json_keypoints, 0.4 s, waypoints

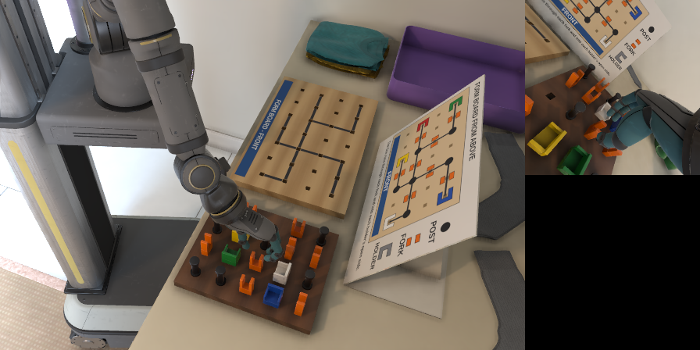R 337 -314 847, 0 0 -100, 94 -33 0, 31, tips 13 18 104, 18 61 105, 4 62 105. Base. Camera 304 -762 1573, 4 65 -76, 100 0 6
{"arm": {"points": [337.5, -313.9, 966.6, 313.0, -305.4, 846.6, 361.6, -322.5, 846.6], "thumb": [12.8, 17.7, 104.1], "index": [17.7, 61.3, 105.0], "middle": [3.5, 62.3, 105.5]}, "base": [0.0, 0.0, 0.000]}

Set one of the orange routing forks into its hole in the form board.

{"arm": {"points": [339.1, -315.9, 948.6, 313.9, -307.2, 828.6, 364.3, -324.9, 828.6], "thumb": [12.7, 18.0, 104.2], "index": [17.7, 61.5, 105.1], "middle": [3.5, 61.7, 104.8]}, "base": [-0.1, 0.0, 0.000]}
